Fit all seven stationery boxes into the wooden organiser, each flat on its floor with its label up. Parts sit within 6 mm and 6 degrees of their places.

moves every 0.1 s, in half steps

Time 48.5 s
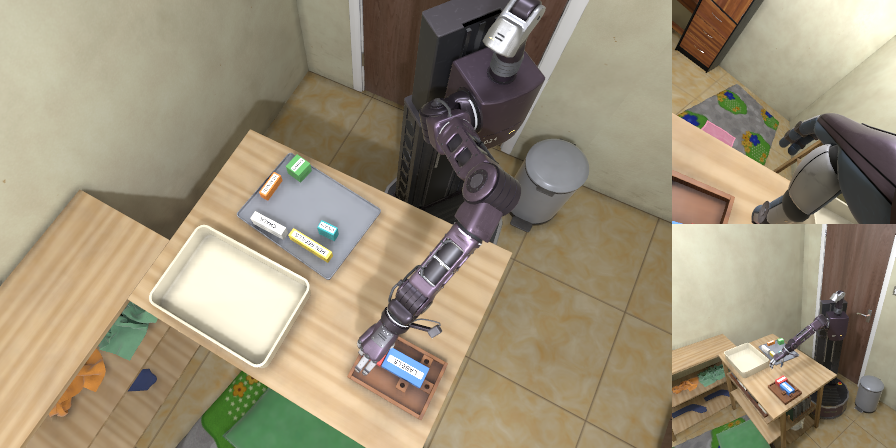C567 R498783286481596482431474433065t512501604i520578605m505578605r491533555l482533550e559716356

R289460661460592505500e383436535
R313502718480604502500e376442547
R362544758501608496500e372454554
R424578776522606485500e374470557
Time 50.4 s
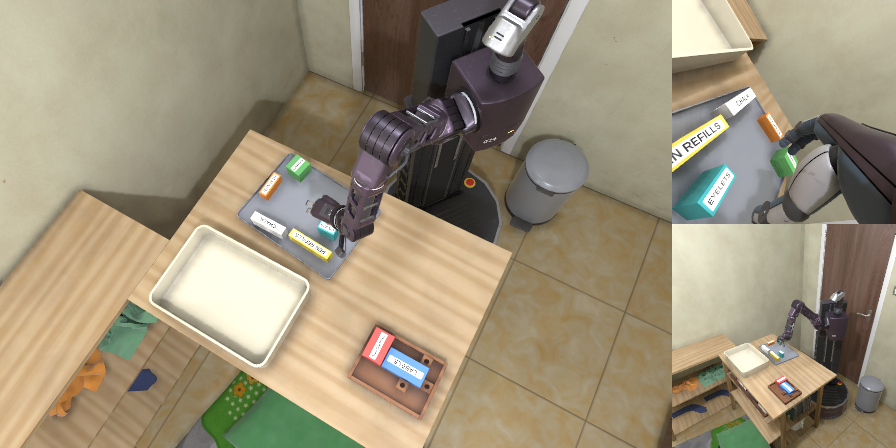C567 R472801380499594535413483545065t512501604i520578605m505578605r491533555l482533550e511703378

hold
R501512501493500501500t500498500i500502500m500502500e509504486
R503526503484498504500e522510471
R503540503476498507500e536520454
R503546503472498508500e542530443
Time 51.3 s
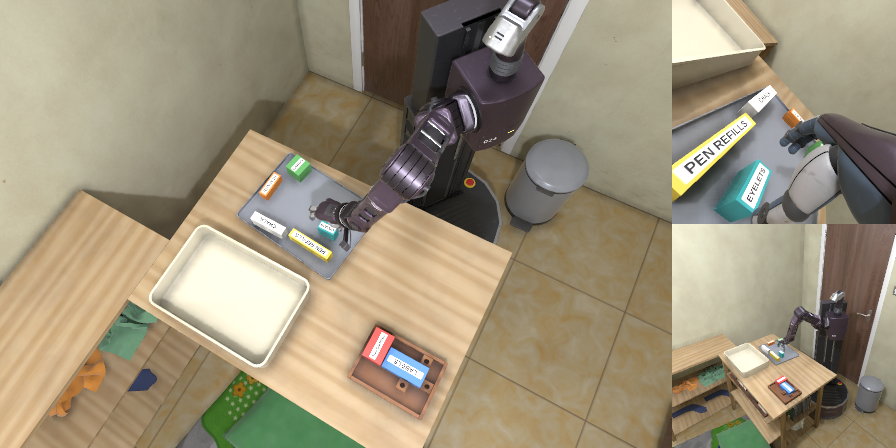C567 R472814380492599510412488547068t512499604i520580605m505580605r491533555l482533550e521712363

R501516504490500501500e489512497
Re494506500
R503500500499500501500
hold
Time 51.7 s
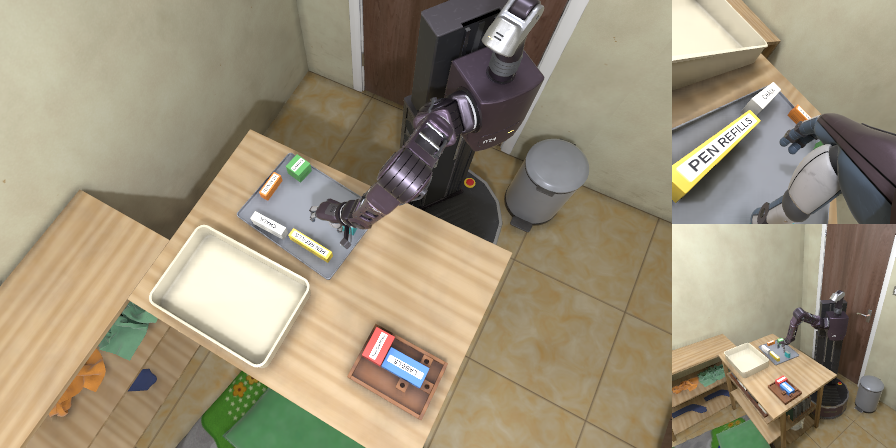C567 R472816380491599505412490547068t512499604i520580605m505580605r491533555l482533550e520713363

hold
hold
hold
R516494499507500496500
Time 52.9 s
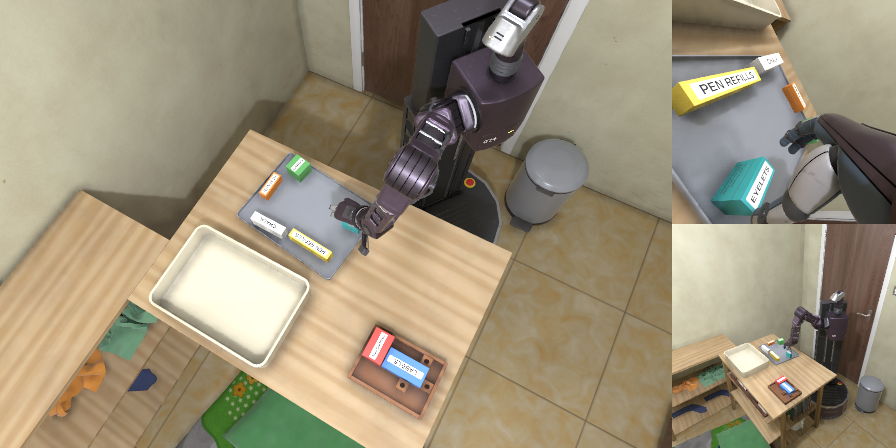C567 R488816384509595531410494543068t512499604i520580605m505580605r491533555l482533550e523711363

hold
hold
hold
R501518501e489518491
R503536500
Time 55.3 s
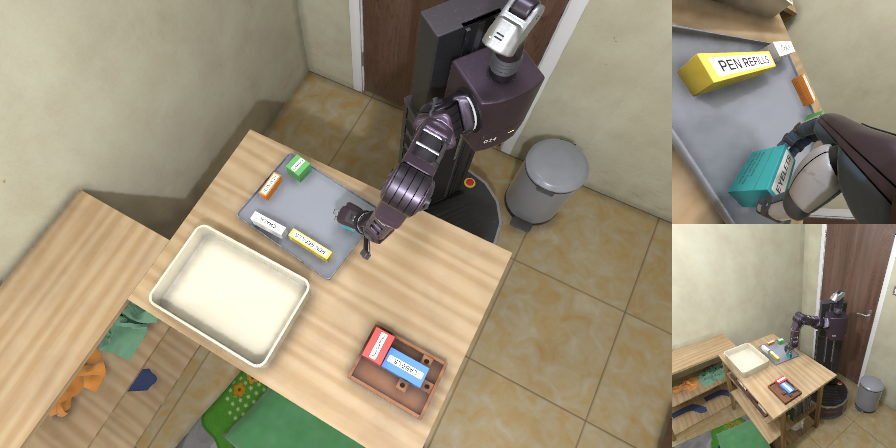C567 R489825385510594533410494543050t513508604i520571606m505571605r492533553l482533548e521720358

R503452500r500500498
R504424496500496500500r500500498l500500498
R507410485500494500500m500492499r500500498l500500498e513416560
R518428455500482500500e519436546
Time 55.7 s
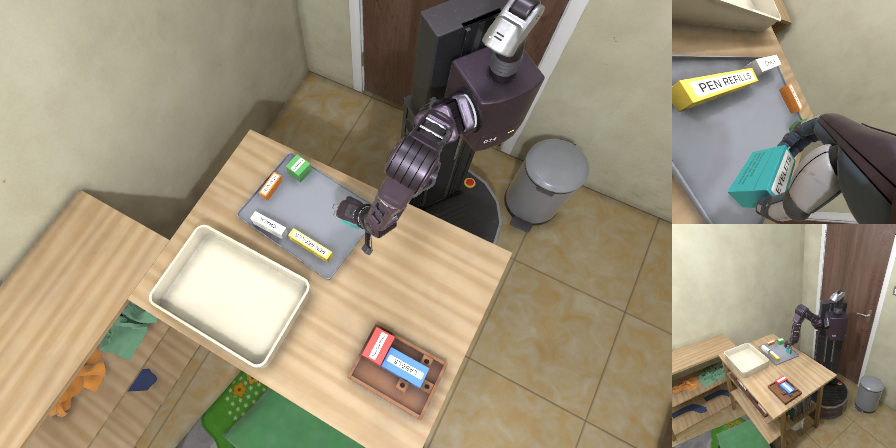C567 R489810383509594532409495541050t513508604i520570605m505570605r492533550l482534545e523707366

R527456424501470501500r500501498l500500498e527466519
R533482399503462500500e533494494
R536494393500462500500e549508478
R537500395499462499500r500501499l500501499e573516466
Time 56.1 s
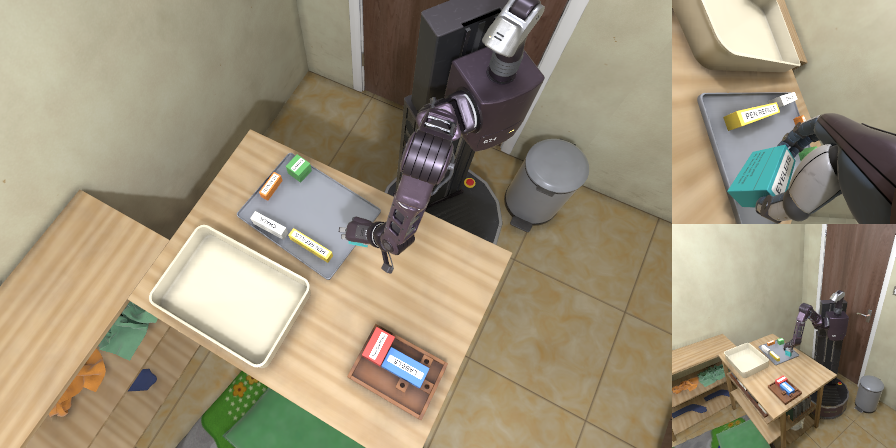C567 R495807364501594534402494518050t513508604i520570605m505570605r492534549l482534544e530703367

R540500398499460499500e590520464
R542502399500458500500e593524466
R544502399500458500500e594530474
R544502402499460499500r500501499e591532479
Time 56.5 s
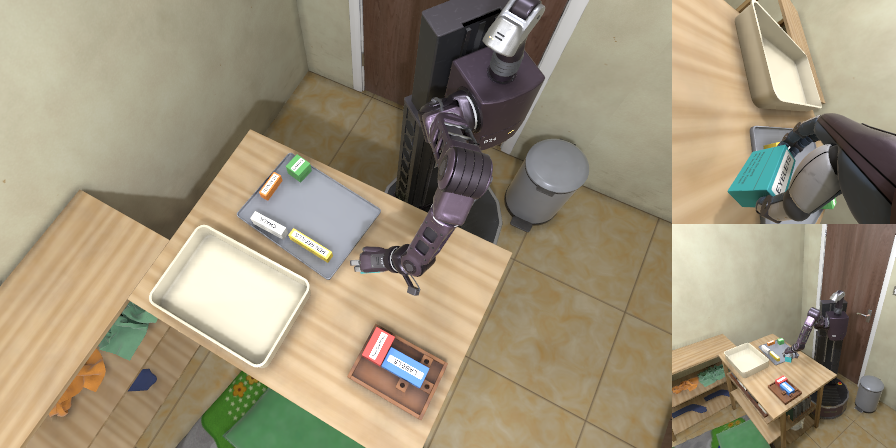C567 R503807344491594534401494490050t513508604i520570605m505570605r492535548l482535543e548708360

R547500402499460499500e587534483
R547500405499460499500e572532489
R550500405500460500500e562534490
R554500406499460499500e554534493
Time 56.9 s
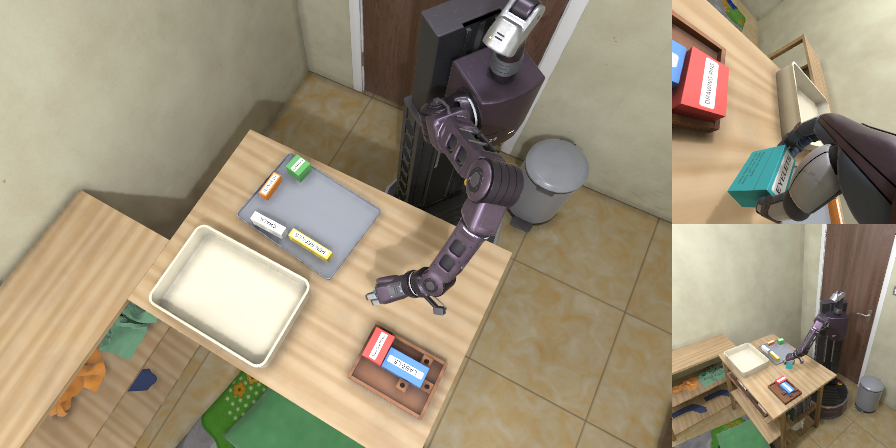C567 R512808325483594531407495464050t513508604i520570605m505570605r492536547l482535543e563714358

R557500409499460499500e547532494
R558500411497460500500e540532495
R561500411499460501500e535532494
R563500412500460500500e530532494
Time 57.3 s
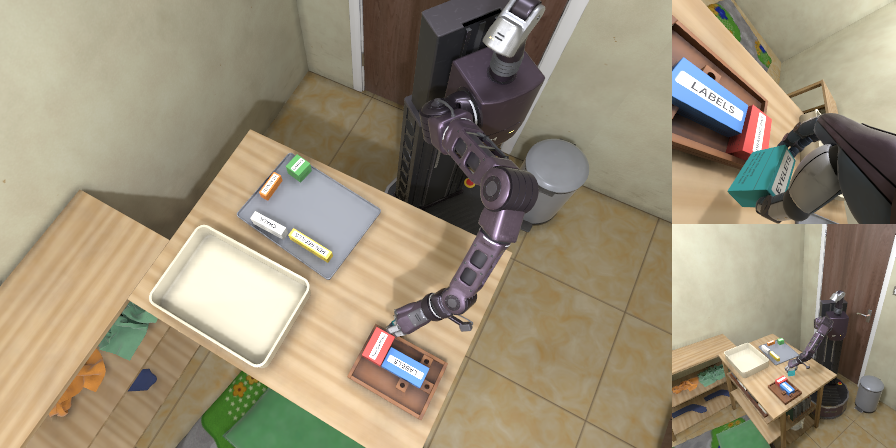C567 R523808307476594525420495441050t513508604i520570605m505570605r492536547l482535543e571721356

R564500414499460499500e524532493
R565500415499460499500e519534493
R565500418499460499500e513536490
R562502423500462500500e509538489
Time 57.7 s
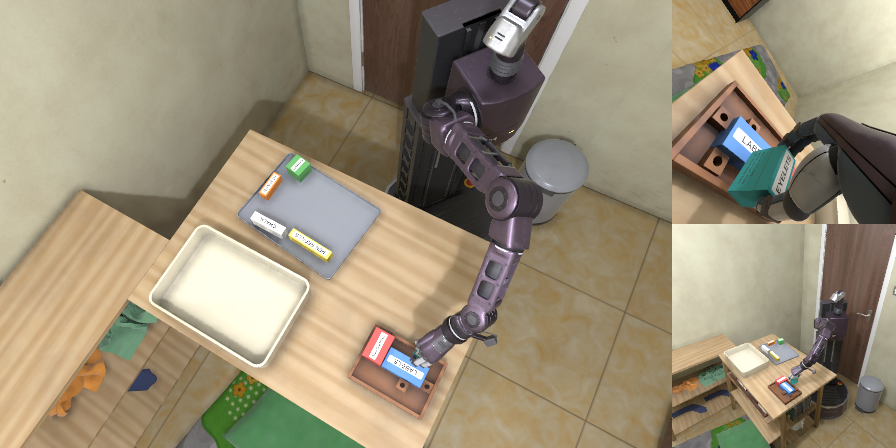C567 R535808290471594518438496421050t513508604i520570605m505570605r492536547l482535543e575728355

R556506432499466499500e504538487
R542516451499476499500
R527526468497484500500
R513522488499492501500
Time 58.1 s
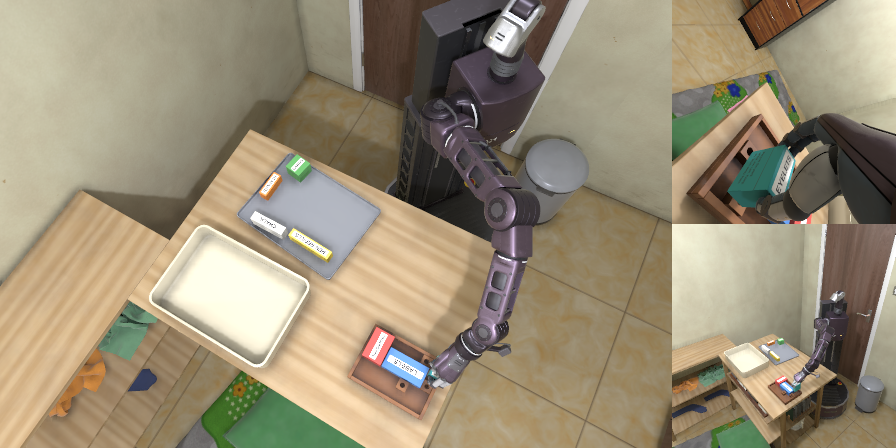C567 R543812280468594513451496413050t513508604i520570605m505570605r492536547l482535543e576735352

hold
R501498501
R500496503499500499500
hold
hold
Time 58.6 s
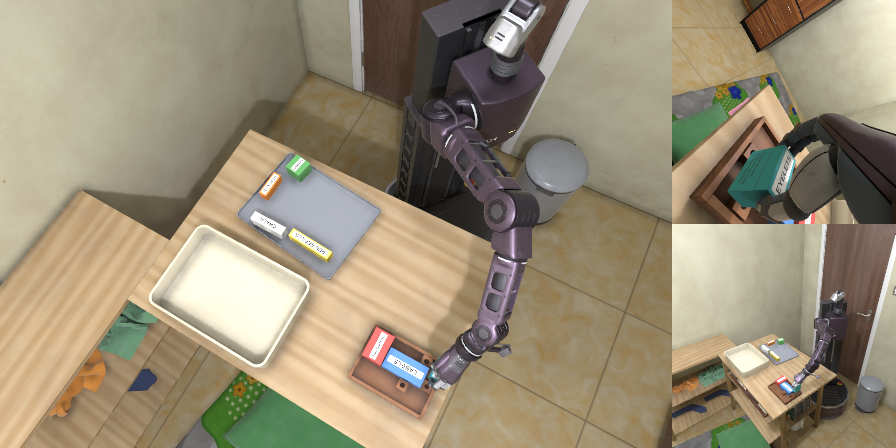C567 R543813280468594513452495413050t513508604i520570605m505570605r492536547l482535543e576736352

hold
hold
hold
R500496506
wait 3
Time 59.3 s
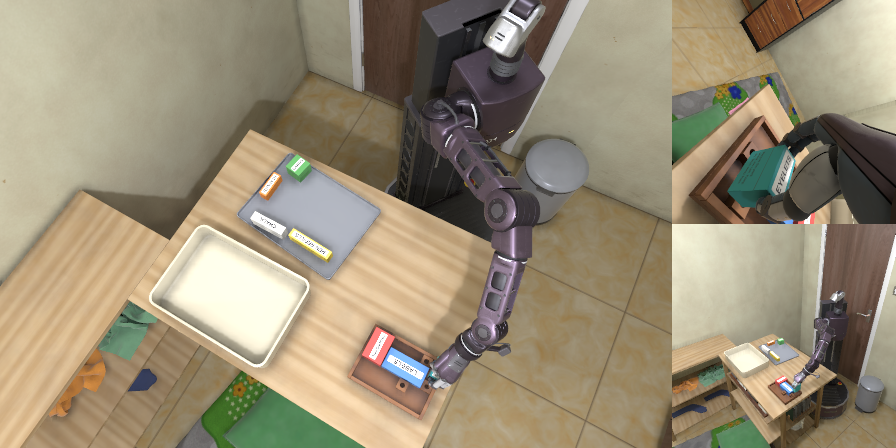C567 R543813280469594512452495413050t513508604i520570605m505570605r492536547l482535543e576736352

R500504503
R499510501500498500500
R499518501
R500520503
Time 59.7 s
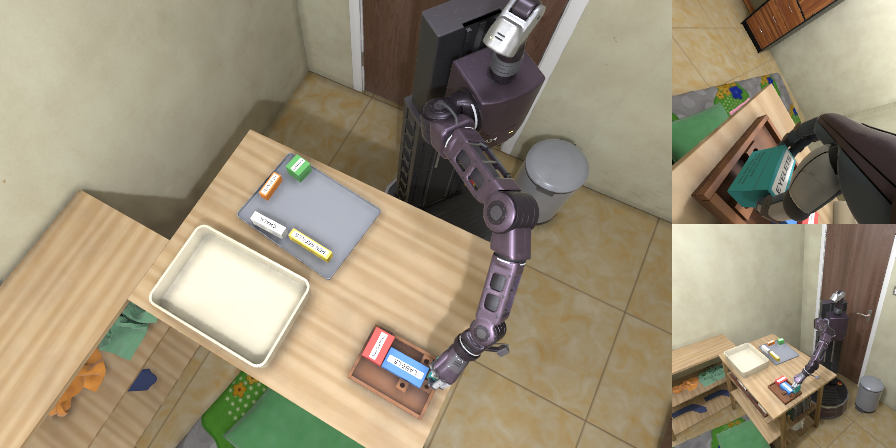C567 R543815280468594512452496412050t513508604i520570605m505570605r492536547l482535543e576737352

R500522503
R501520501
R499514501
R496508501
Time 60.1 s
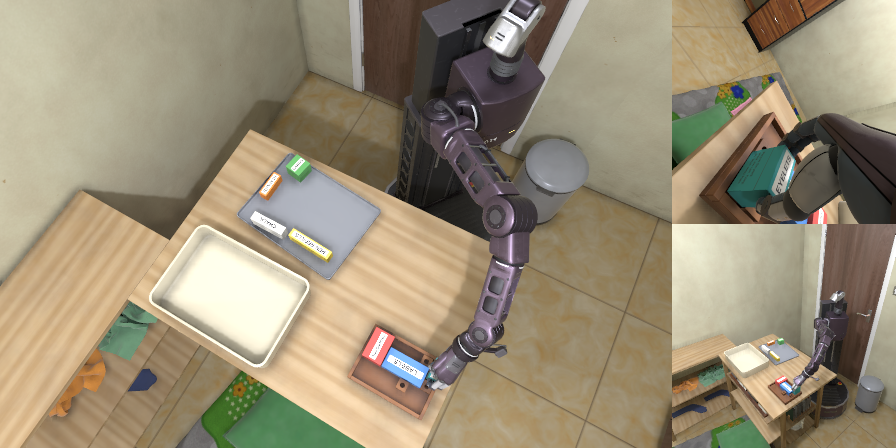C567 R543819280468594512452496412050t513508604i520570605m505570605r492536547l482535543e576740351

R496506501
R497510503
R501516504i500493499m499492499
R503520503
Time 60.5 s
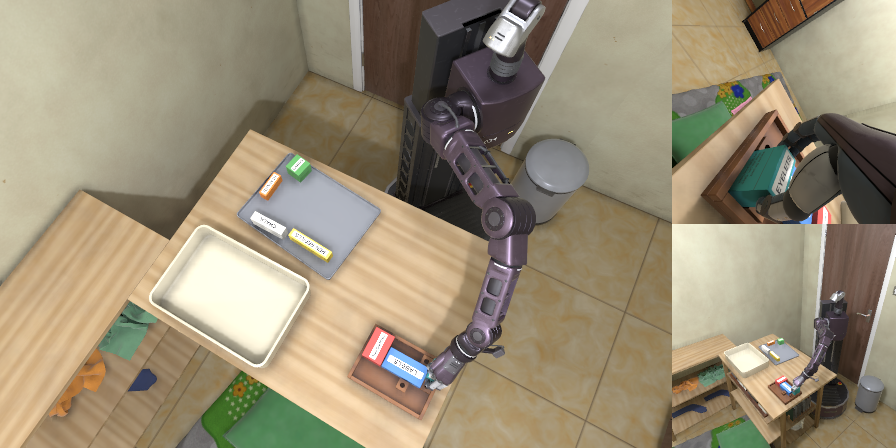C567 R542822280468594512452496412050t513508604i520570605m505570605r492536547l482535543e575742351

R503516503
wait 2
Rt500512499i500494500m500494499
Rt500504500i500498500m500498500
Rt500499500i500501500m500501500
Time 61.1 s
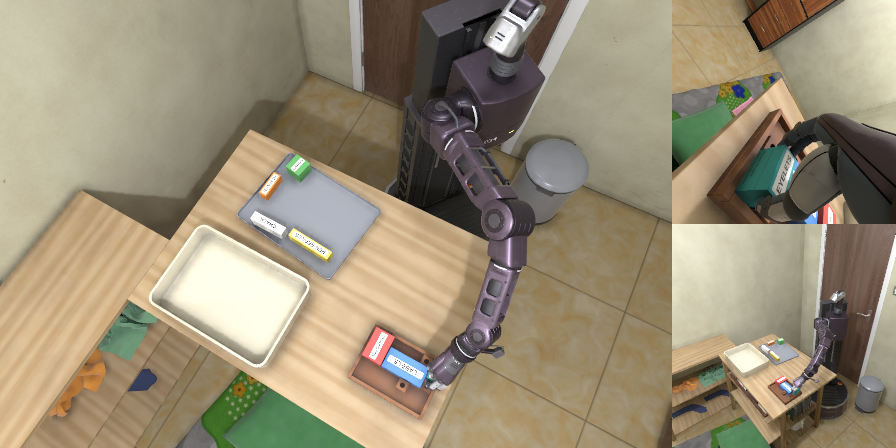C567 R542823280468594512452496412050t513508604i520571605m505571605r492536547l482535543e576744350

Rt500497500i500503500m500503500
Rt500495500i500505500m500505500
Rt500493500i500506500m500507500r500500501l500500502
Rt500496500m500504500r500498505l500499503
Rr500499504l501498505
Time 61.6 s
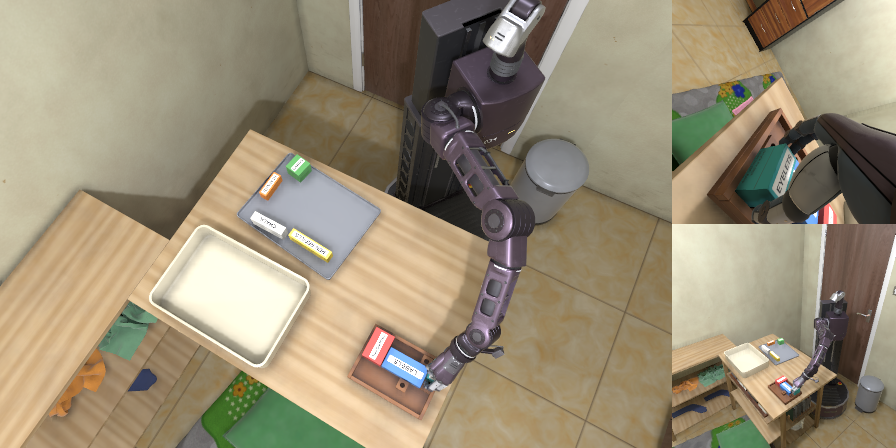C567 R542823280468594512452496412065t513501604i521577605m505578605r492535549l482534545e576744350

Ri499500500l500499503
Rr500500502l500500503
hold
Rr500500502
R501494501
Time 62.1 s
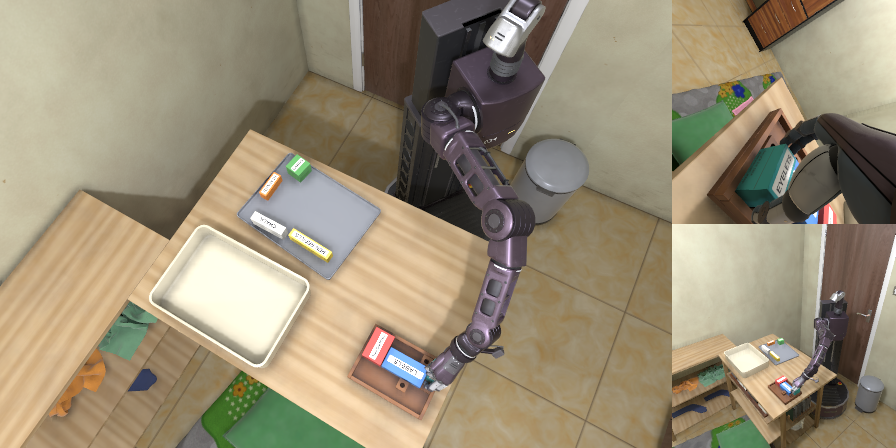C567 R542823280468594512452496412065t513501604i520578605m505578605r492534553l482533549e576744350

R500476503r500500502l501500501
R494458506497500500500
R477446517486498494500
R458448529478498488500r500499501
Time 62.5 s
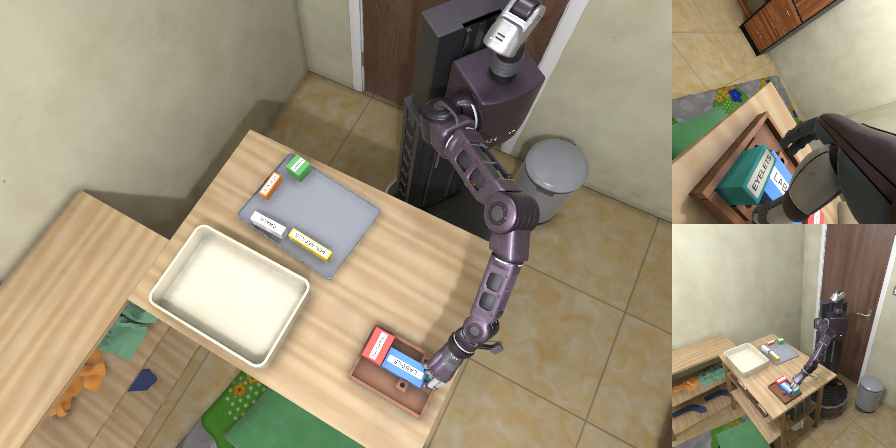C567 R539816281471595507453492412065t513501604i520578605m505578605r492534555l482533550e576738352

R440462538471498484500
R430478542466498482500
R420486549465496481500e490484501
R414486555464496482500e465480492
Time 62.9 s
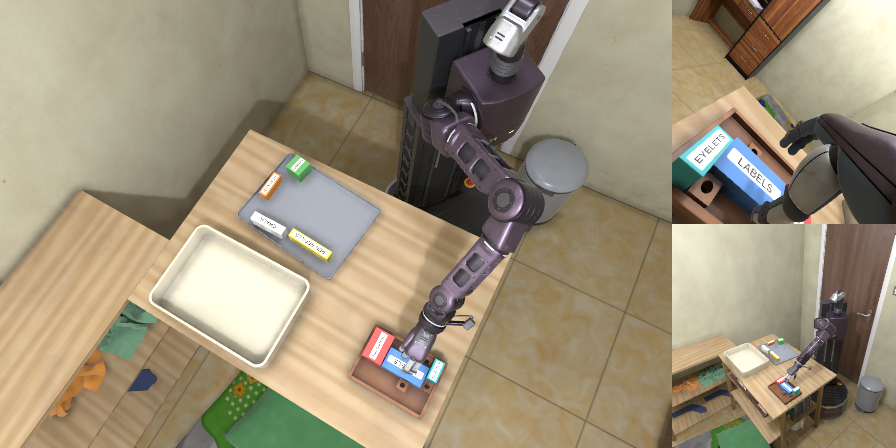C567 R526812289483597485453479414065t513501604i520578605m505578605r492533556l482533550e577731354

R404484562465498484500
R400486566469500485500
R401490570480500491500e423490483
R405494572493502498500e424490487
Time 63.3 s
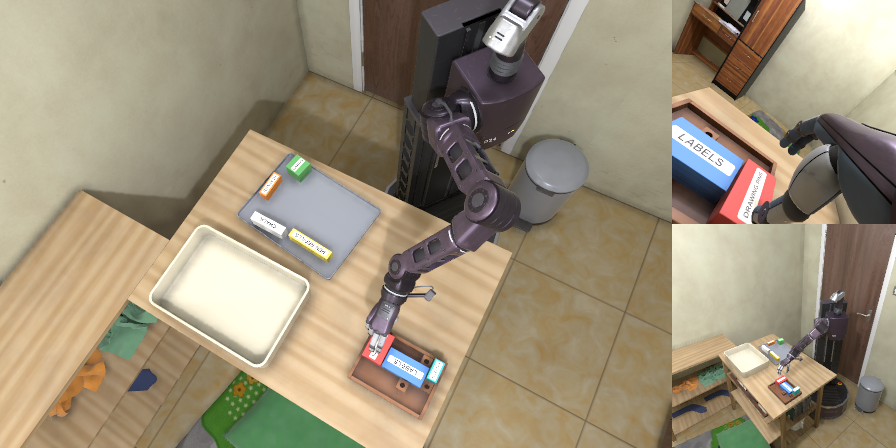C567 R507809301490594469451468419065t513501604i520578605m505578605r492533556l482533550e564727351

R411496575501502504500e431492492
R415496579506504506500e435496493
R418496585507504507500e438498496
R421496588507504507500e436500497
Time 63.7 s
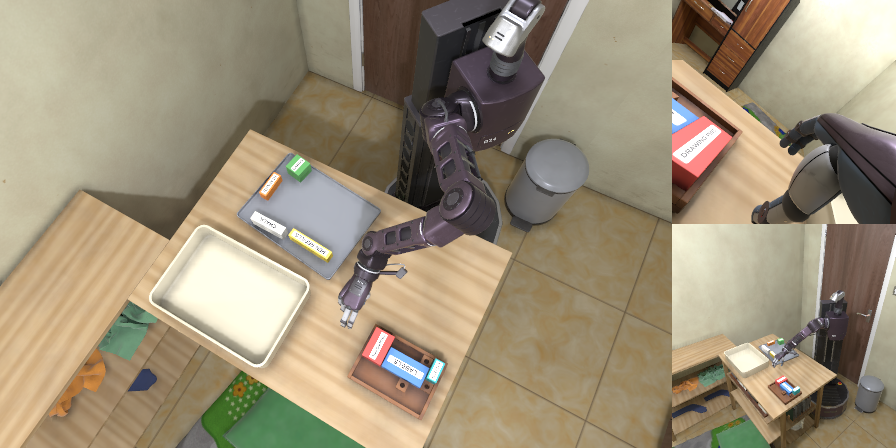C567 R490809317486595472450469419065t513501604i520578605m505578605r492533556l482533550e551726350

R426496591507504507500e436504500
R430496595507504507500e436506500
R436498598508504509500e439512500
R441500601510504510500e435508504
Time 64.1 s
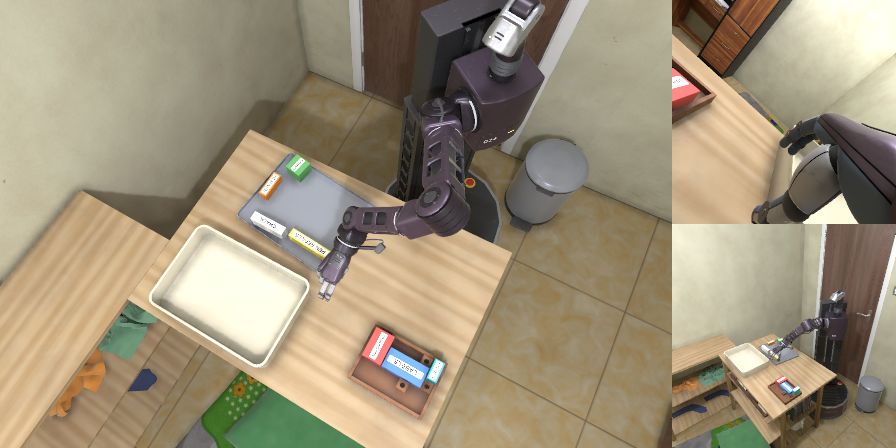C567 R476809335480595477450470419065t513501604i520578605m505578605r492533556l482533550e539727350

R443504605513506510500e436512506
R448506605514506512500e439520506
R451508605512506513500e441532505
R456510604510504513500e423524516
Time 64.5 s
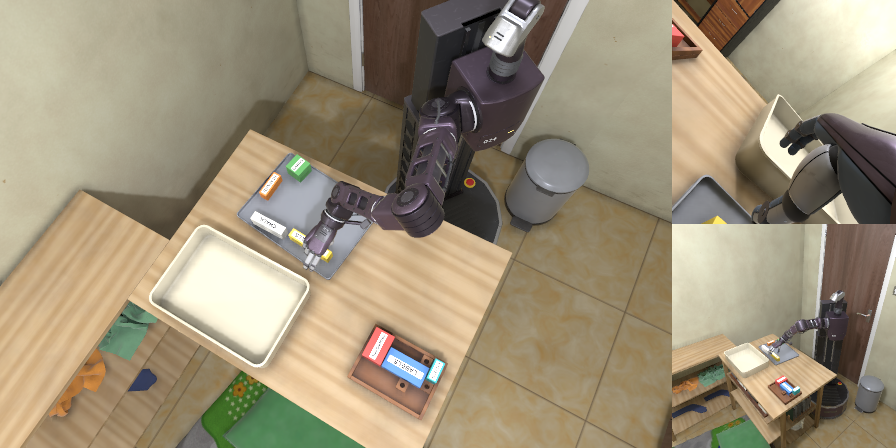C567 R465810356472595486449473418065t513501604i520578605m505578605r492533556l482533550e527730351

R460520597504504510500e403512532
R467530581501502507500e396508545
R478542555e416518539
R491544528
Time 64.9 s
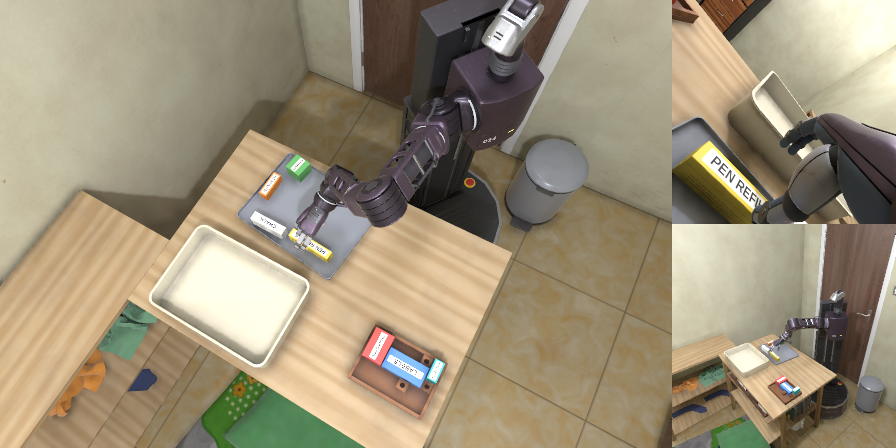C567 R459816370468594487449472418065t513501604i520578605m505578605r492533556l482533550e509733358

R500532508
hold
hold
hold
hold
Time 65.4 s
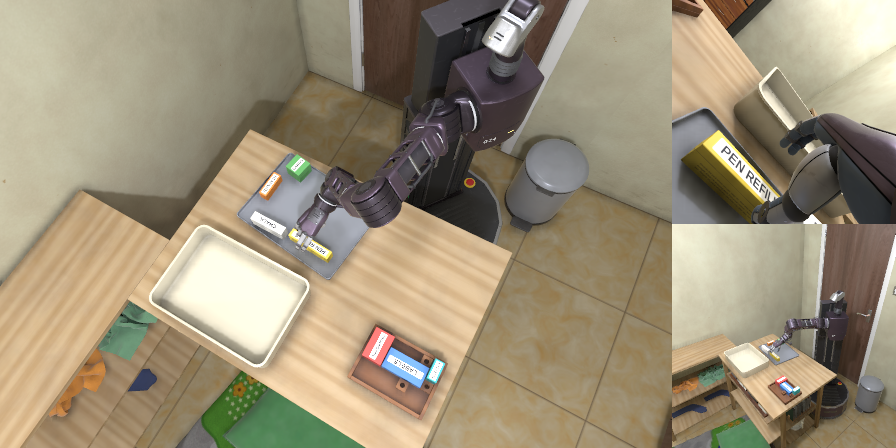C567 R459819370468594488449472418065t513501604i520578605m505578605r492533556l482533550e506736359

hold
R503500497
hold
R503500497
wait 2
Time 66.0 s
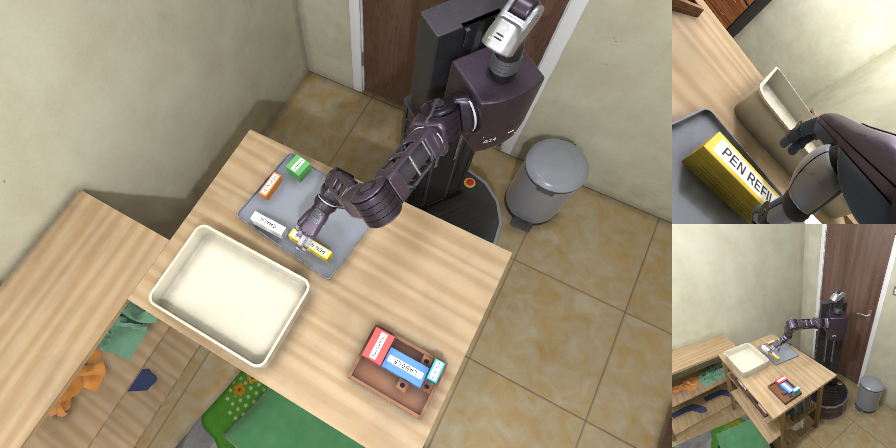C567 R459819370468594488449472418065t513501604i520578605m505578605r492533556l482533550e506736359

hold
R501522501t500512500i500493500m500489500
R501546504500502500500
R499554504t500505500i500494500m500495500
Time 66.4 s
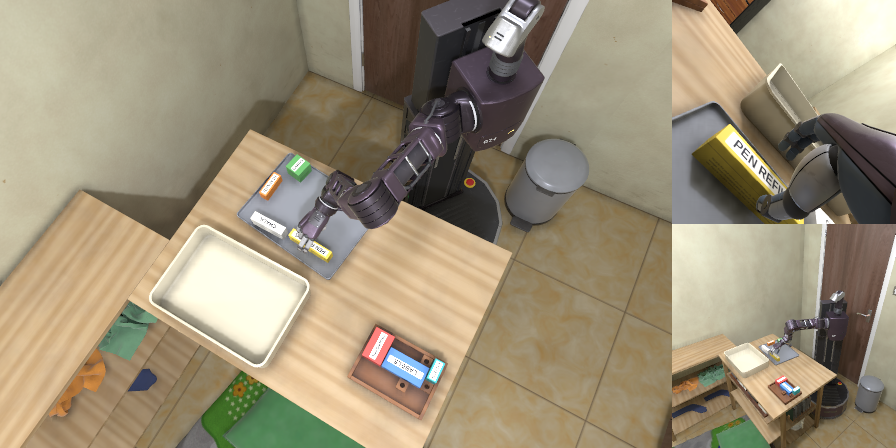C567 R459825370468594488449472419047t513510604i520571605m505568605r492533556l482533550e504739359

R500544503t500503500i500494500m500497500
R503526500t500502500i500498501
Rt500508499i500497500m500495499r500500498l500500499
Rt500502500m500499500r499500500l500499500
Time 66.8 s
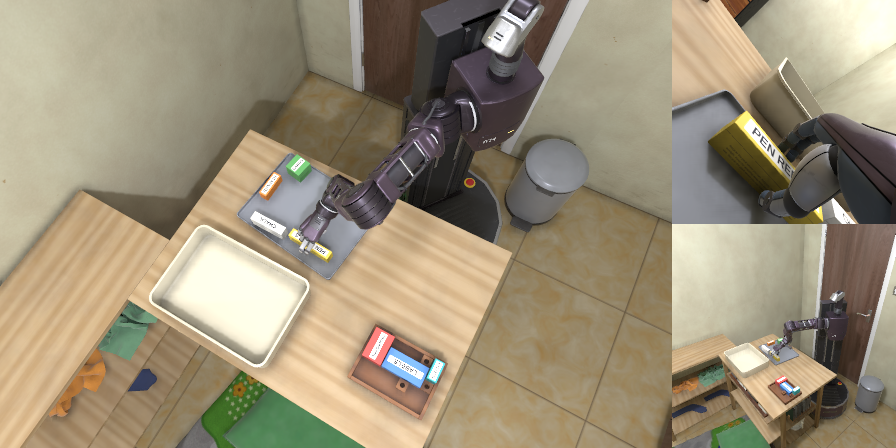C567 R459830370468594488449472419039t513515604i520567605m505565605r492533555l482533549e501743361

Rt500506499i500494499m500496499r500500499l500500499
Rt500497500i500499500m500501500r500500501l500500501
Rt500503500i500496500m500496500
Rt500503501i500496501m500496501
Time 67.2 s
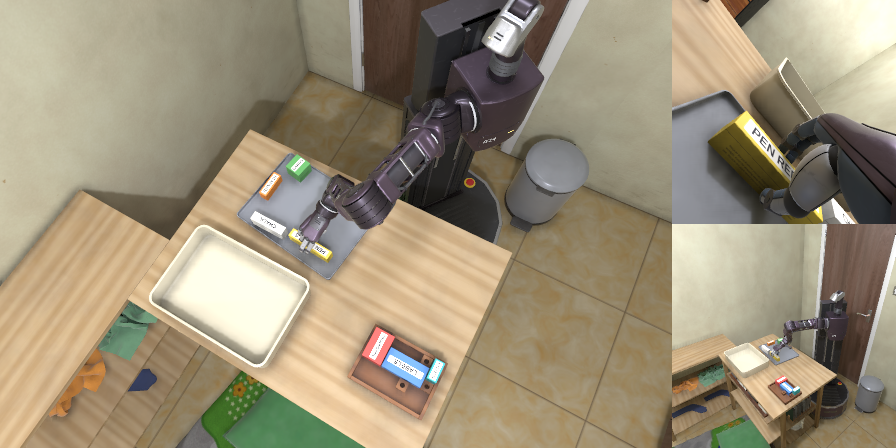C567 R459830370468594488449472419034t513516604i520563605m505563605r492533556l482533550e501743361

hold
Rt500504500i500496500m500495500
Rt500505500i500494500m500495500
Rt500505500i500494500m500495500
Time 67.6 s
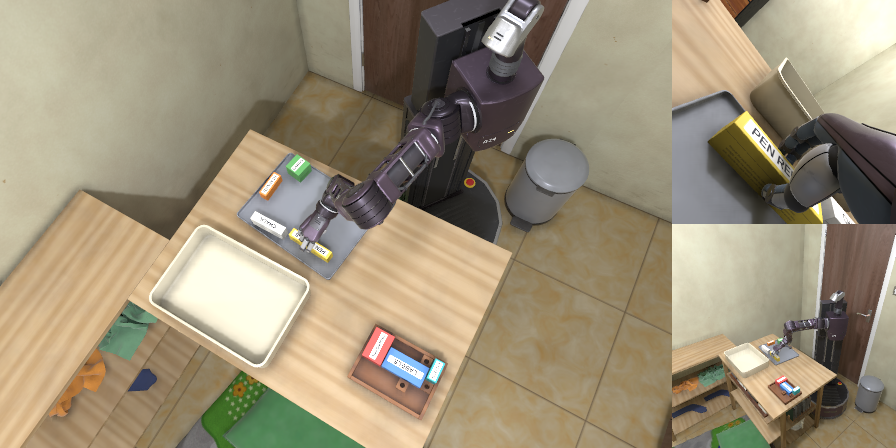C567 R459830370468594488449472419026t513520605i520558606m505558606r492533556l482533550e501742361

Rt500501500i500499500m500499500
Rt500506498i500498499m500497498r500500499l500500499
Rt501513496i500495498m500495497r500500498l500500498
Rt501516495i499493498m500493497r500500497
